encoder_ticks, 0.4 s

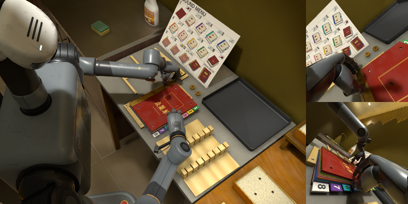R joints 29 4 -68 55 -35 26 58, 423 260 42, 7 64 -77, 8 76 64, 12, tips 17 32 124, 25 61 125, 6 61 124, -14 61 121. L joints -17 44 -3 105 17 -55 44, 461 480 52, -1 0 -100, -89 -46 1, 41, tips 17 -14 124, 26 -72 124, 6 -71 124, -13 -40 66. Torso joints 799. Base. Camera 261 -395 1042, 8 61 -79, 99 -13 -1
2378,2089,1277,2676,1646,2339,2707,12,17,32,124,25,61,125,6,61,124,-14,61,121,1858,2547,2010,3244,2238,1425,2553,41,17,-14,124,26,-72,124,6,-71,124,-13,-40,66,799,0,0,2048

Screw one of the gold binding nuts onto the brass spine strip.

2379,2084,1277,2670,1647,2340,2705,10,19,35,123,25,62,125,6,60,124,-13,61,121,1848,2544,2012,3253,2230,1427,2555,23,16,-33,121,26,-72,124,6,-72,125,-13,-40,67,799,0,0,2048
